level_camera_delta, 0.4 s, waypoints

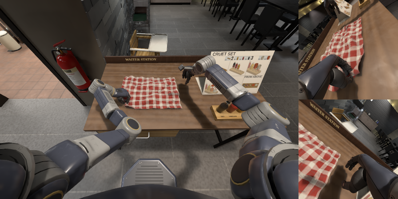R 252 529 547, 0 100 0, 0 0 100, 40, tips 15 19 124, 24 74 125, 7 74 125, -10 40 66, -22 39 59. L -172 636 432, 1 100 1, -87 1 -49, 6, tips 15 -35 124, 24 -55 125, 6 -56 125, -10 -40 66, -22 -39 60. Base. Head 0 54. Camera 1452, 0 81 58, 100 0 0

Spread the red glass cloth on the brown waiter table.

R499500500500500500501t500500500i500500500m500501500r500500500l500500499 L499504499499500501494t500493500i500508499m500507500r500501500l500500500 B500500500
